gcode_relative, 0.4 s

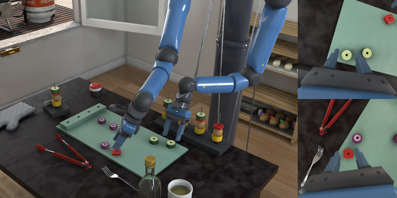R 656 -205 65, 24 -40 -88, -86 -51 0, 47. L 490 -37 64, 47 -4 -88, -9 -100 0, 53. Base. Camera 1734 533 993, -77 -42 -48, -49 87 2

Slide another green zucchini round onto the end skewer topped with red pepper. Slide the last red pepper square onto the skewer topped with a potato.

T1 G91 G1 X-0.1 Y-0.3 Z-34.2 A-0.1 B0.1 C-0.1 S42.6
T2 G91 G1 X-1.0 Y0.0 Z-32.6 A0.0 B0.0 C0.0 S46.3
